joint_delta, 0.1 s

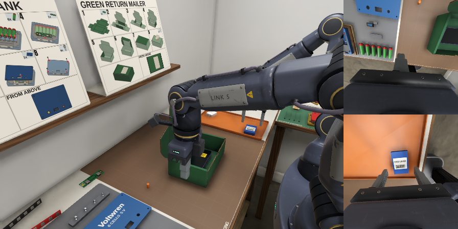R joints 17 14 -3 115 -25 47 81, 366 -351 64, 0 0 -100, -100 -9 0, 73. L joints 15 12 20 103 -26 70 18, 412 263 173, 0 0 -100, 8 -100 0, 0. Torso joints 450. Base. Camera 192 696 593, 46 -77 -45, -86 -52 0

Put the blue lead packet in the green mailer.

R542539517507475449507500 L501499500501501499499501 B500500500
